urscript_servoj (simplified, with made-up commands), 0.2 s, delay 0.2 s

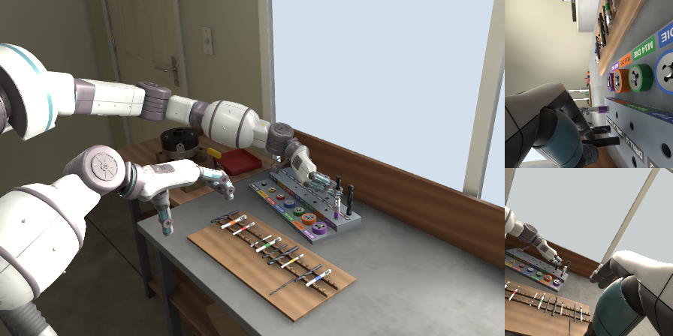R joints 93 34 -73 126 -134 53 -134, 578 162 282, 12 38 -92, 58 72 37, 119, tips 21 -14 152, 30 130 154, 6 130 154. L joints 29 71 -16 77 -28 32 29, 744 670 92, 85 18 -50, -29 94 -16, 0, tips 21 -41 153, 25 -67 155, 9 -56 79. Torso joints 474. Base. Camera 1068 -556 790, -40 81 -44, 91 42 -5
right: servoj([1.6212, 0.5861, -1.2790, 2.2013, -2.3320, 0.9204, -2.3397])
right: rq_move(0)
right: set_thumb([0.021, -0.014, 0.152])
right: set_index([0.030, 0.130, 0.154])
right: set_middle([0.006, 0.130, 0.154])
left: servoj([0.5104, 1.2387, -0.2854, 1.3516, -0.4900, 0.5647, 0.5012])
left: rq_move(254)
left: set_thumb([0.021, -0.041, 0.153])
left: set_index([0.025, -0.067, 0.155])
left: set_middle([0.009, -0.056, 0.079])
set_torso([0.474])
set_base([0.000, 0.000, 0.0000])

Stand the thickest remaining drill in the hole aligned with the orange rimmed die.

right: set_middle([0.006, 0.130, 0.155])
left: servoj([0.5128, 1.2223, -0.2886, 1.3385, -0.4943, 0.5691, 0.4887])
left: set_thumb([0.024, -0.056, 0.149])
left: set_index([0.027, -0.053, 0.150])
left: set_middle([0.009, -0.055, 0.079])
set_base([0.000, 0.000, 0.0001])
